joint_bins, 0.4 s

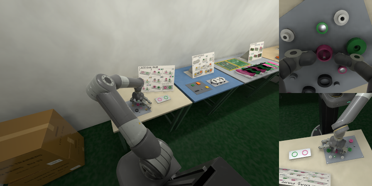R joints -23 54 -60 108 41 65 50, 546 -191 17, 0 0 -100, -67 -74 0, 29, tips 0 -28 158, 30 125 156, 0 25 160, -30 125 156. Torso joints 723. Camera 10 114 776, 62 -37 -70, -52 -86 0

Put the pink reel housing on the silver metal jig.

128 128 128 128 128 128 128 28 128 131 128 128 128 128 128 123 128 128 128 128 128
